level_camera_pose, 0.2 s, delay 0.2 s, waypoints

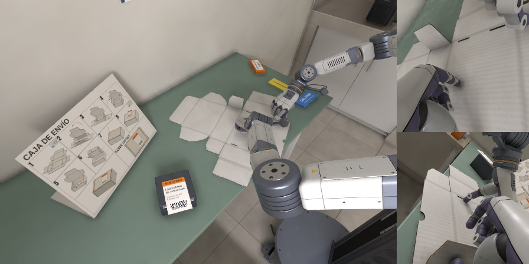R 347 720 701, -20 96 -20, -67 -29 -69, 29, tips 16 16 107, 16 77 108, 6 44 74, -10 40 66, -21 39 59. L 205 753 645, 0 100 2, 9 2 -100, 75, tips 15 16 121, 16 -105 124, 6 -44 74, -10 -40 66, -21 -39 60. Base. Camera 764, 0 75 66, 100 0 0
R587680425480596480433471431029t500500500i500500500m500500500r500500500l500500500 L551688411500600502509502400075t500500500i500500500m500500500r500500500l500500500 B500500500

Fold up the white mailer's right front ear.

R584688421490599491430486430029t500499500m500499500l501500500 L552693410500600502509502400060t504492502i500513503
